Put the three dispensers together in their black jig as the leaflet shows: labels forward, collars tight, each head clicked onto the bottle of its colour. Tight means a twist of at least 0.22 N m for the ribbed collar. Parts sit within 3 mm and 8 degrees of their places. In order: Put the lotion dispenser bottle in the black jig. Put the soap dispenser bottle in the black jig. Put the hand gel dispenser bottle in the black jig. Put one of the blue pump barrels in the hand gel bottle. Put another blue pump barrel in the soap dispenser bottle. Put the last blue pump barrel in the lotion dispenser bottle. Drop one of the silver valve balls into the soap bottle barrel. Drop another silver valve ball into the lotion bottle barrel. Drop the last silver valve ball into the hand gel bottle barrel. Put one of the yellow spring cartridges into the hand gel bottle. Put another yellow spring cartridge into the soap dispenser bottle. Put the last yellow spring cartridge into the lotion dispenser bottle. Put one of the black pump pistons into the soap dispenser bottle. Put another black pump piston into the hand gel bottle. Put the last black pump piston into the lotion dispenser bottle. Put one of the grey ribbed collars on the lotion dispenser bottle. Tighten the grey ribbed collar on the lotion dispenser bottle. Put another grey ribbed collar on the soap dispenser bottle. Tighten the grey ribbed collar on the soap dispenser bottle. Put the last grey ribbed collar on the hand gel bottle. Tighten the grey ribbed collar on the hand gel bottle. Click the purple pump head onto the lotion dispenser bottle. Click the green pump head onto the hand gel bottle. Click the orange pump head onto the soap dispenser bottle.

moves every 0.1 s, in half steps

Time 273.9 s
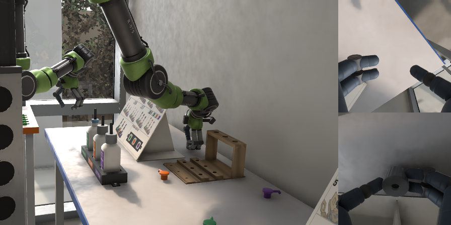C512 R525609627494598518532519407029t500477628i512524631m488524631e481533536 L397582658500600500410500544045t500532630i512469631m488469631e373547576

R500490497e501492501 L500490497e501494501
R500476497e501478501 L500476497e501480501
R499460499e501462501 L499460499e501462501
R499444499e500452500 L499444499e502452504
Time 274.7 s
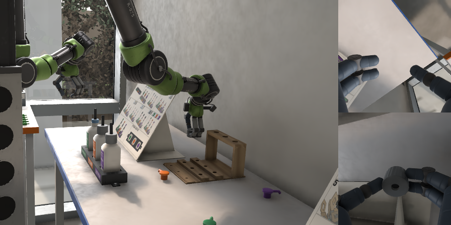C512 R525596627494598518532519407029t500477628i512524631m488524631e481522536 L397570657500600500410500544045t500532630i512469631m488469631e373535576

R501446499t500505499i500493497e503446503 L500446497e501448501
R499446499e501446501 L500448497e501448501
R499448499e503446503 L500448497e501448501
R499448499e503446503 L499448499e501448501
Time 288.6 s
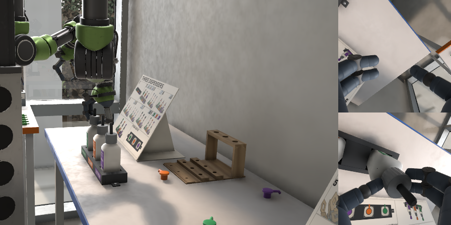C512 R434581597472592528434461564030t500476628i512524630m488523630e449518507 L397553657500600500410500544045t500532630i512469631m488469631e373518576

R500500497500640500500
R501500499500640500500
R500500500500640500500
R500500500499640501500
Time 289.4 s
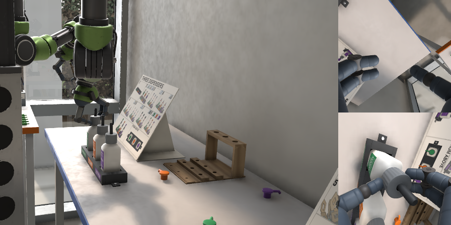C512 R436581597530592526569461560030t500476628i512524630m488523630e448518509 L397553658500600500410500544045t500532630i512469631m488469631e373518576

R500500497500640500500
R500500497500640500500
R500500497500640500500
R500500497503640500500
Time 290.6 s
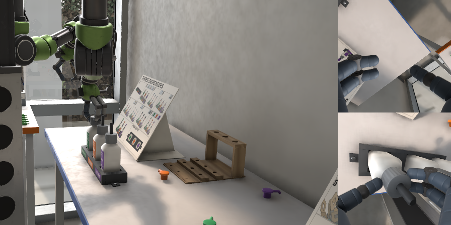C512 R436581596525592469557461428034t500474628i512526631m488525631e447517515 L397553658500600500410500544045t500532630i512469631m488469631e373518576

R498496496500362500500t500493501m500507500
R497498497499360501500m500505500
R498498496499360501500t500498501m500502500 L500498497
R499498499500360503500
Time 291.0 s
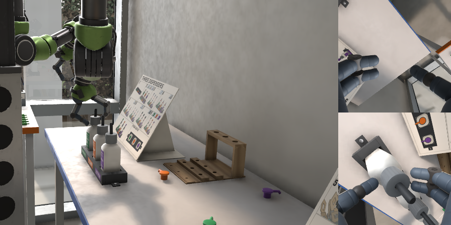C512 R436581596540592500592460501047t500467629i512531631m488531631e448517512 L397553658500600500410500544045t500532630i512469631m488469631e373518576

R499498499500360503500
R500500497500360500500
R500500497500360500500
R500500497500360500500
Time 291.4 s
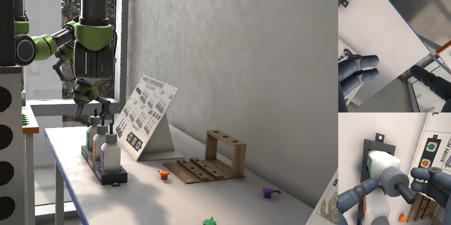C512 R436581597526592530562460568047t500467630i512531631m488531631e449518508 L397553658500600500410500544045t500532630i512469631m488469631e373518576

R498500496500360500500
R499500499500362500500
R497498497499362499500
R497500497499360499500
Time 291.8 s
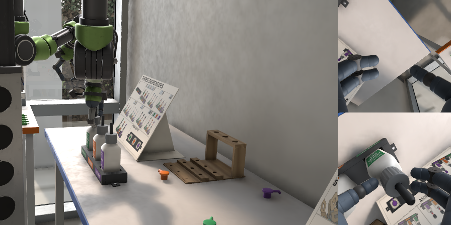C512 R435581597496592540493460591047t500467630i512531631m488531631e449518506 L397553658500600500410500544045t500532630i512469631m488469631e373518576

R500500497499360499500
R500500497499360499500
R500498497499360499500
R500498497500360500500
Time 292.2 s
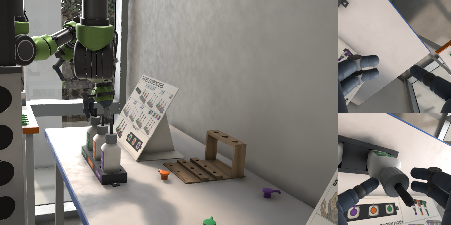C512 R434581597469592524428460557047t500467630i512531631m488531631e449518508 L397553658500600500410500544045t500532630i512469631m488469631e373518576

R501498496501360499500
R501498496501360499500
R500498497501358499500
R500500497501360499500
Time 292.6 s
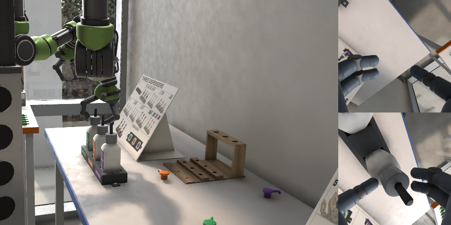C512 R434581596461592493409460486047t500467630i512531631m488531631e449517512 L397553658500600500410500544045t500532630i512469631m488469631e373518576

R500500497501360499500
R500498497501360499500
R500500497501360499500
R501500499501360499500
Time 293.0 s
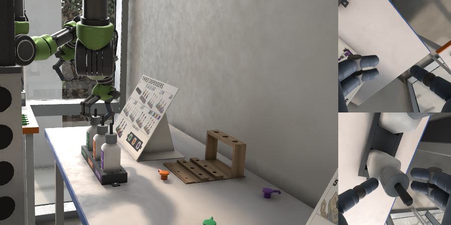C512 R434581596475592469442460429047t500467630i512531631m488531631e448517515 L397553658500600500410500544045t500532630i512469631m488469631e373518576

R501500499503378500500t500505500i500495500m500495500
R501500499501420501500
Rt500505500i500495500m500495500
R501500499500488500500t500505500i500495500m500495500
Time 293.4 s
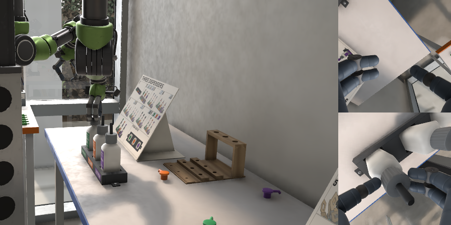C512 R435581596499592461497461408038t500472630i512527631m488527631e448516516 L397553658500600500410500544045t500532630i512469631m488469631e373518576

Rt500505500i500495500m500495500
R500500497t500501500i500495500m500495500
Rt500502499i500498499m500499499
Rt500507496i500495497m500496497
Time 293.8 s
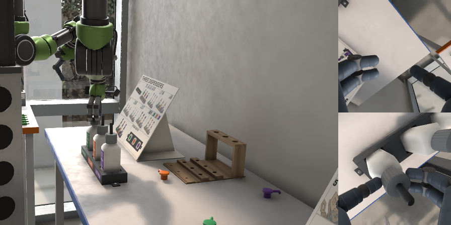C512 R435581596499592461498461408033t500474630i512524631m488524631e448516516 L397553658500600500410500544045t500532630i512469631m488469631e373518576

Rt500513493i500492496m500493496
Rt500514493i500491496m500491496
hold
R500498497500510500500t500511495i500490496m500491497
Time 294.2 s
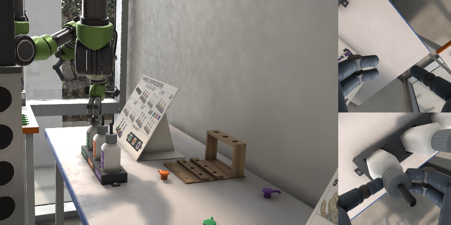C512 R435581596499592461498461408030t500477628i512524630m488523630e448516516 L397553658500600500410500544045t500532630i512469631m488469631e373518576

R500500497500550500500
R501502496500592500500
R501502496500624500500
R501502496500636500500
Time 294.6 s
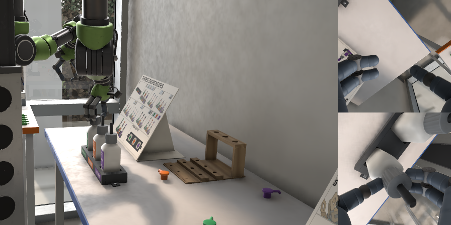C512 R435582596483592465460461417030t500476628i512524630m488523630e448517515 L397553658500600500410500544045t500532630i512469631m488469631e373518576

R500500497500640500500
R500500497500640500500
R500500497499640499500
R500500497499640499500
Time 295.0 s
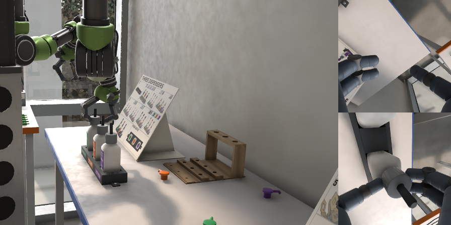C512 R434582596464592485415461464030t500477628i512524630m488523630e449517512 L397553658500600500410500544045t500532630i512469631m488469631e373518576

R500500497500640500500
R500500497500640500500
R500500497500640500500
R499500499499640501500
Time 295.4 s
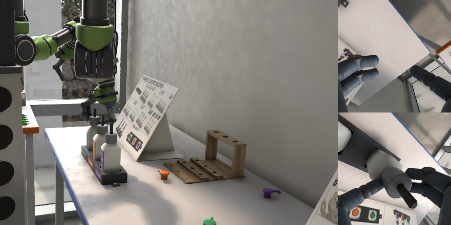C512 R434582596466592520420461546030t500477628i512524630m488523630e449518508 L397553657500600500410500544045t500532630i512469631m488469631e373518576

R500500497499640501500
R500500500499640501500
R501500499500640500500
R500500500500640500500
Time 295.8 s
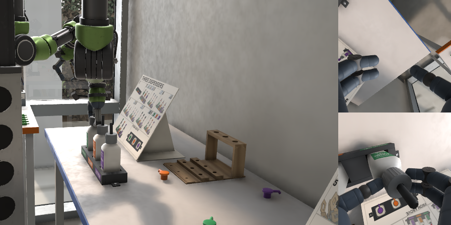C512 R435582597492592538480461590030t500477628i512524630m488523630e449518506 L397553657500600500410500544045t500532630i512469631m488469631e373518576

R500500497500640500500
R499500499501640501500
R500500497501640501500t500510496
R500500497501642501500
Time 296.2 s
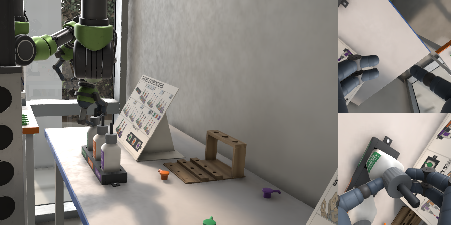C512 R436582597523592532552461576030t500477628i512524630m488523630e449518508 L397553657500600500410500544045t500532630i512469631m488469631e373518576

R500500497501642501500
R500500497501640501500
R500500497501640501500
R500500497500640500500
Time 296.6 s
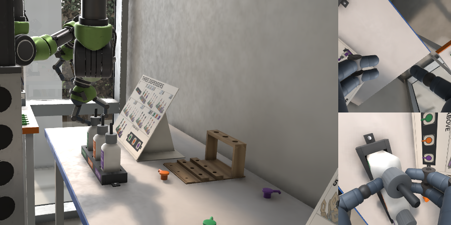C512 R436582597539592505591461513030t500476628i512524630m488523630e448517511 L397553658500600500410500544045t500532630i512469631m488469631e373518576

R500500497500640500500
R500500497500640500500
R500500497501640499500
R500500497501630499500t500507498i500493497m500493498
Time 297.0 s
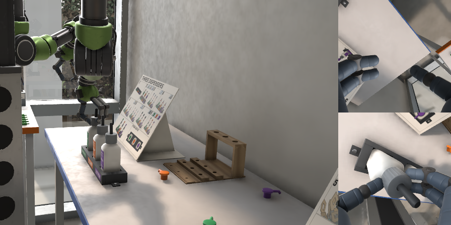C512 R436582596533592478577461449030t500476628i512524630m488523630e447517515 L397553658500600500410500544045t500532630i512469631m488469631e373518576

R499498499503590500500t500502499i500498499m500498499
R498498496503536500500t500499500i500501500m500501500
R498496496501466499500t500498500i500502500m500502500
R498496496499410499500t500497500i500503500m500503500
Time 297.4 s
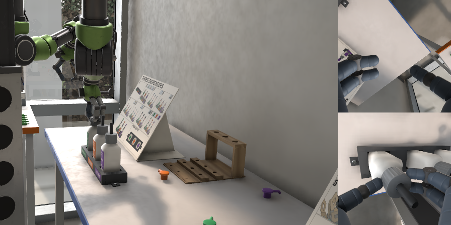C512 R436582596521592467550461422034t500474628i512525631m488525630e447517515 L397553658500600500410500544045t500532630i512469631m488469631e373518576

R498496496500376500500t500496500i500505500m500505500
R498498496500364500500t500494500i500506500m500506500
R497498497500362500500t500495501i500504500m500504500
R497498497500360500500t500497501
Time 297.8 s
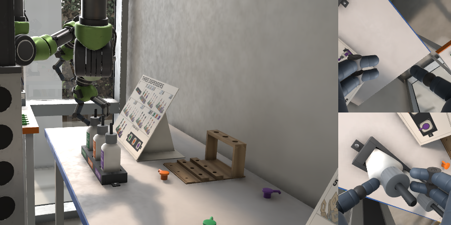C512 R436582596537592487586460468043t500469628i512530631m488530630e448517513 L397553658500600500410500544045t500532630i512469631m488469631e373518576

R499498499499360501500t500499501
R500500497499360501500
R500500497499360501500
R500500497499360501500
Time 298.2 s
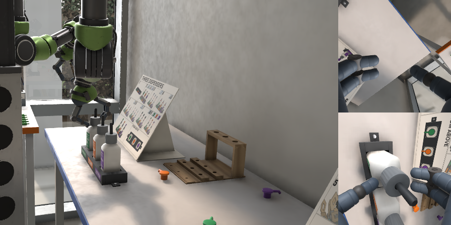C512 R436582596535592518582460542046t500467629i512531631m488531630e448518509 L397553658500600500410500544045t500532630i512469631m488469631e373518576

R499498499500360500500
R497500497500360500500
R498500496500360500500
R500498497499360499500
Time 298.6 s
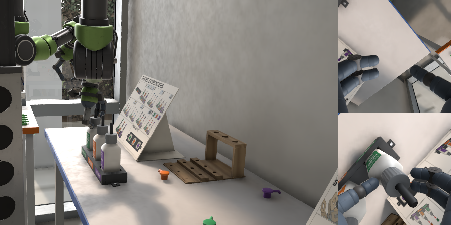C512 R435582597506592539515460590046t500467629i512531631m488531630e449518506 L397553658500600500410500544045t500532630i512469631m488469631e373518576

R500498497499360499500
R500498497499360499500
R500500497499360499500
R498500496500360500500
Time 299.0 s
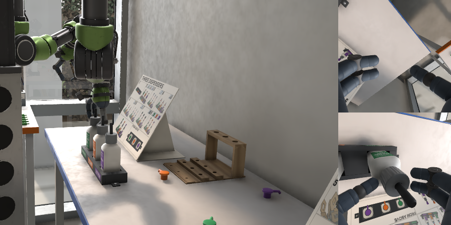C512 R435582597476592531444460573046t500467629i512531631m488531630e449518507 L397553658500600500410500544045t500532630i512469631m488469631e373518576

R498500496500360500500
R500500494499360499500
R500498497500360497500
R501498499501360499500
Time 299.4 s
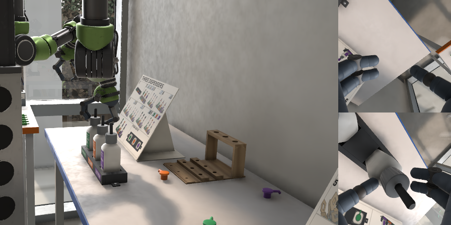C512 R434582596461592503409460508046t500467629i512531631m488531630e449517511 L397553658500600500410500544045t500532630i512469631m488469631e373518576

R500498497501360499500
R500500497501360499500
R500500497501360499500
R501500499500360500500
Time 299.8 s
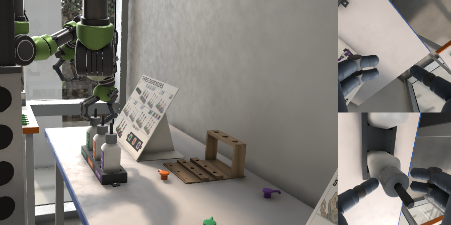C512 R434582596469592476426460446046t500467629i512531631m488531630e449517514 L397553658500600500410500544045t500532630i512469631m488469631e373518576

R501498499501360501500
R501498499501370501500t500505500i500495500m500495500
R501500499503410500500
Rt500505500i500495500m500495500
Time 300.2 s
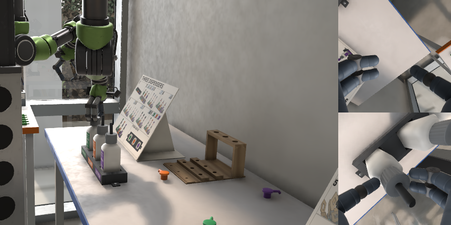C512 R435582596497592461492460409040t500471630i512528631m488528630e448516516 L397553658500600500410500544045t500532630i512469631m488469631e373518576

Rt500505500i500495500m500495500
R500500497500496500500t500505500i500495500m500495500
R500500497t500501500i500495500m500495500
Rt500503498i500498499m500499499
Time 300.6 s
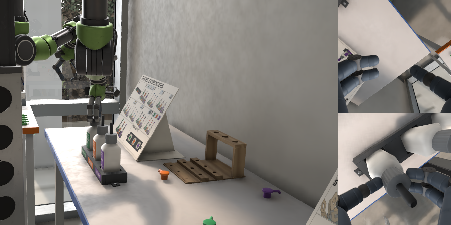C512 R435582596500592461498461408033t500474630i512524631m488524631e448516516 L397553658500600500410500544045t500532630i512469631m488469631e373518576

Rt500508496i500495498m500496498
Rt500513493i500492496m500493496
Rt500513494i500491496m500491497
R500498497500510500500i500490496m500490497
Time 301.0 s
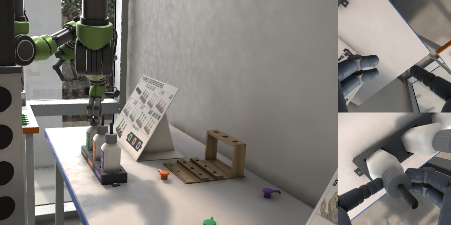C512 R435582596500592461498461408030t500477628i512523630m488523630e448516516 L397553658500600500410500544045t500532630i512469631m488469631e373518576

R500500497500552500500
R501502496500594500500
R501502496500626500500
R501500496500636500500
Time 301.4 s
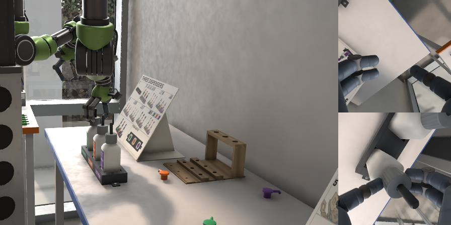C512 R435582596479592467451461422029t500477628i512523630m488523630e448517515 L397553658500600500410500544045t500532630i512469631m488469631e373518576

R500500497500640500500
R500500497500642500500
R500500497499642499500
R500502497499642499500
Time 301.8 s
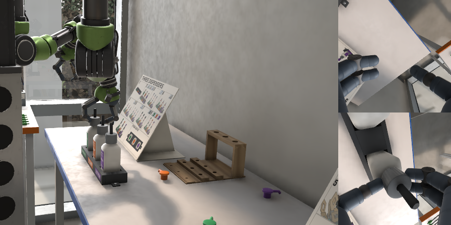C512 R434582596461592493410461484029t500477628i512523630m488523630e449517512 L397553658500600500410500544045t500532630i512469631m488469631e373518576

R500502497500642500500
R500500497500642500500
R500500497500642500500
R499500499499642501500
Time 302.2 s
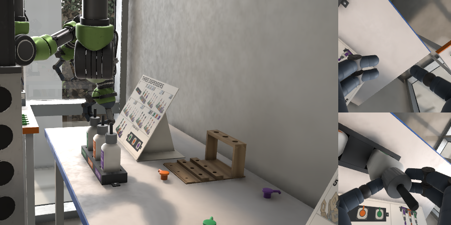C512 R434582596467592521422461548029t500477628i512523630m488523630e449518508 L397553657500600500410500544045t500532630i512469631m488469631e373518576

R499500499499642501500
R499500499499642501500
R500500497500642500500
R500500497500642500500t500510496m500490495
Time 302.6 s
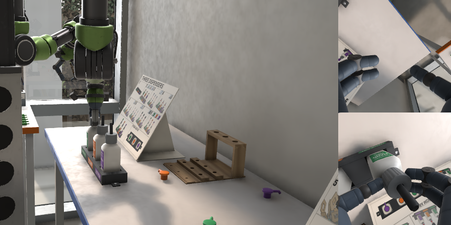C512 R435583597493592539483461590029t500477628i512523630m488523630e449518506 L397553657500600500410500544045t500532630i512469631m488469631e373518576

R500500497500642500500
R499500499500642503500
R500500500501642501500
R500500497501642501500
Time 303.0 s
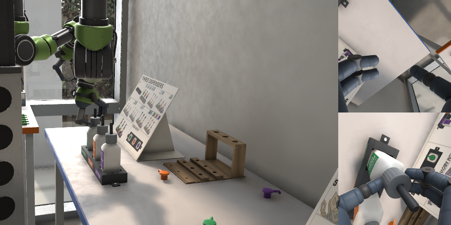C512 R436583597524592531556461573029t500476628i512523630m488523630e449518508 L397553657500600500410500544045t500532630i512469631m488469631e373518576

R500500497500642500500
R500500497501642501500
R499500499501642501500
R500500497501630501500t500507498i500493497m500493498
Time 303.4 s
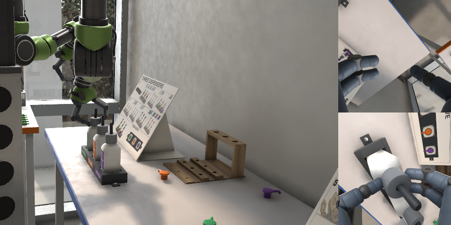C512 R436583596539592499592461499029t500476628i512523630m488523630e448517512 L397553658500600500410500544045t500532630i512469631m488469631e373518576

R500500497500590500500t500502499i500498499m500498499
R498498496500536500500t500499500i500501500m500501500
R500498494501466499500t500498500i500502500m500502500
R500498494501410499500t500497500i500503500m500503500
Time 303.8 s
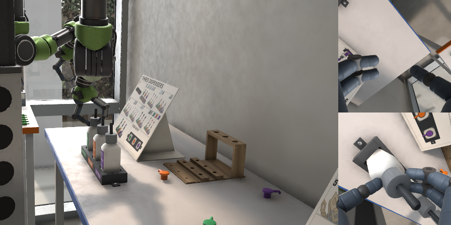C512 R436583596538592491590461479033t500474628i512524631m488524630e448517513 L397553658500600500410500544045t500532630i512469631m488469631e373518576

R500498494501376499500t500496500i500505500m500505500
R498496496500362500500t500493501i500507500m500507500
R498498496500358500500i500505500m500505500
R500498497499358501500t500497501
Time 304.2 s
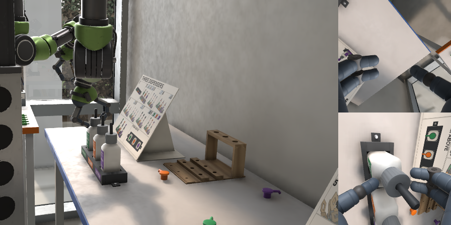C512 R436582597532592524574460555046t500468629i512531631m488531630e448518509 L397553657500600500410500544045t500532630i512469631m488469631e373518576

R500498497499358501500
R500498497499358501500
R498500496500360500500
R498500496499360499500
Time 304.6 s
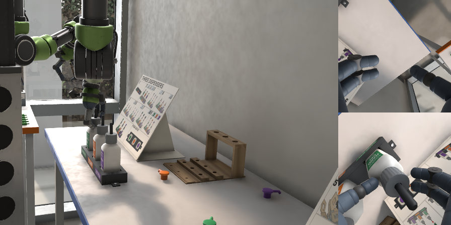C512 R436582597507592539519461590047t500467630i512531631m488531630e449518506 L397553658500600500410500544045t500532630i512469631m488469631e373518576

R497500497499358499500
R499498499499358499500
R500498497500358500500
R500498497500358500500
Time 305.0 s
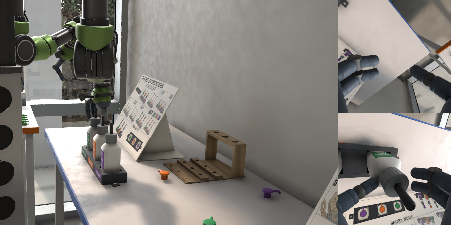C512 R435582597473592529439460568047t500467630i512531631m488531630e449518507 L397553658500600500410500544045t500532630i512469631m488469631e373518576

R500500494501358499500
R501500496500358497500
R500500497500358497500
R500498497501358499500
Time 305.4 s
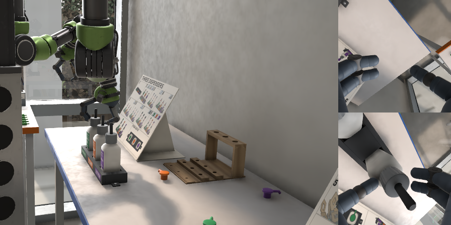C512 R434582596461592499408461500047t500467630i512531631m488531630e449517511 L397553658500600500410500544045t500532630i512469631m488469631e373518576

R500498497501358499500
R500498497501358499500
R500498497501358499500
R500500497500360500500
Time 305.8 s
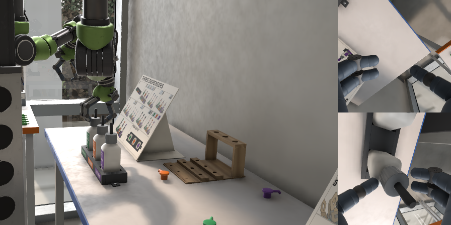C512 R434582596474592470438461432047t500467630i512531631m488531630e449517514 L397553658500600500410500544045t500532630i512469631m488469631e373518576

R500500497500360500500
R501500499501370501500t500505500i500495500m500495500
R500500500503410500500
R501502499503452500500t500505500i500495500
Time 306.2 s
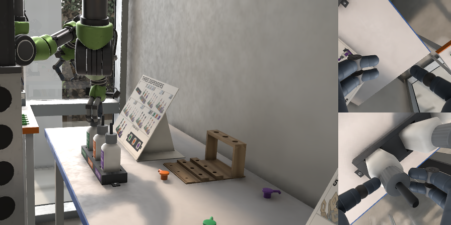C512 R435582596498592461494461408039t500471630i512527631m488528630e448516516 L397553658500600500410500544045t500532630i512469631m488469631e373518576

Rt500505500i500495500m500495500
Rt500505500i500495500m500495500
Rt500501500i500495500
Ri500499499m500500501
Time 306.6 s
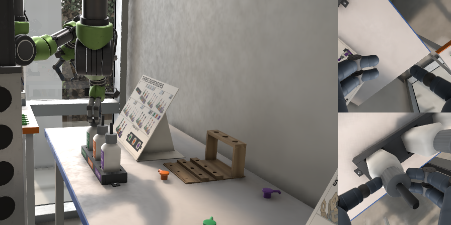C512 R435583596500592461498461408033t500474630i512525631m488524631e448516516 L397553658500600500410500544045t500532630i512469631m488469631e373518576

Rt500506497i500496498m500497499
Rt500512494i500493496m500494497
Rt500514493i500490496m500491496
hold
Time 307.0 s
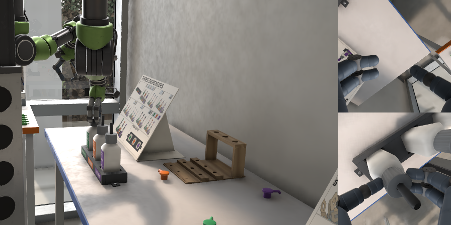C512 R435583596500592461498461408030t500477628i512524630m488523630e448517516 L397553658500600500410500544045t500532630i512469631m488469631e373518576

R500498497500506500500i500489496m500491497
R500498497500538500500t500511495
R500500497500580500500
R501502496500610500500
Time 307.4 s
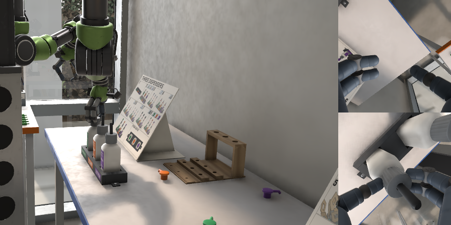C512 R435583596489592463473461412030t500477628i512524630m488523630e448517516 L397553658500600500410500544045t500532630i512469631m488469631e373518576

R501502496500624500500
R501502496500628500500
R500500497500630500500
R500500497500630500500
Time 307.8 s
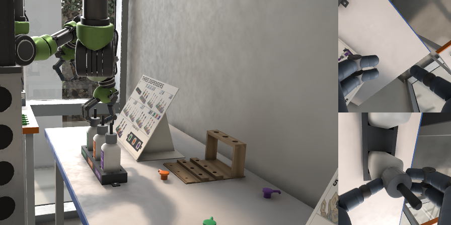C512 R435583596468592478425461446029t500477628i512524630m488523630e449517513 L397553658500600500410500544045t500532630i512469631m488469631e373518576

R500500497499628501500
R500500497499628501500
R500500497499624501500t500509497i500491497m500493497
R500498497499592499500t500503499i500497499m500497499
